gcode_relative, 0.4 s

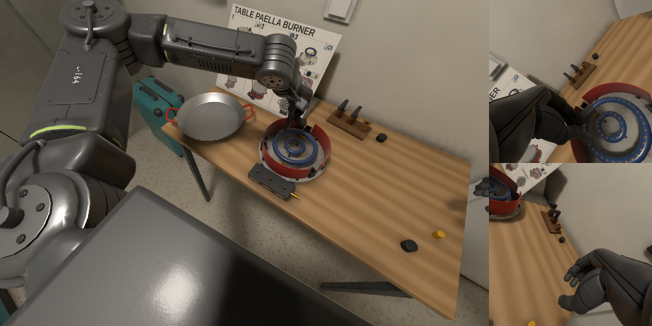R 483 -332 172, 0 0 -100, 94 34 0, 20, tips 10 22 104, 18 55 105, 3 55 105, -8 34 56, -18 33 50. L 523 103 171, 1 3 -100, -92 40 0, 7, tips 14 -30 105, 18 -50 106, 5 -49 105, -8 -34 55, -18 -33 50. Base. Head 29 58. Camera 114 34 542, 47 26 -84, 49 -87 0

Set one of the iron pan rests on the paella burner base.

T1 G91 G1 X0.2 Y-0.5 Z-0.3 A0.0 B0.0 C0.0 S20.5
T2 G91 G1 X0.0 Y-0.1 Z0.0 A0.0 B0.0 C0.0 S0.0
M100 (base) 3.4 -19.2 13.5
